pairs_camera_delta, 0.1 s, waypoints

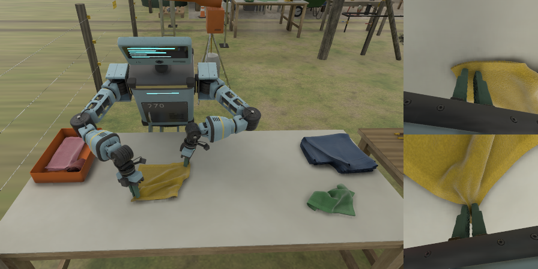R -297 272 1152, 17 89 43, 88 6 -47, 6. L -82 154 1350, -19 80 56, -28 50 -82, 12. Base. Camera 931, 1 -81 -58

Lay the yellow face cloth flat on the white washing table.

R: position x=+1 y=+0 z=-1 grip=+1 | L: position x=+3 y=+1 z=+0 rotation rx=-0.3 ry=+0.3 rz=+0.1 | base forward=+0 left=+0 turn_left=+0.0
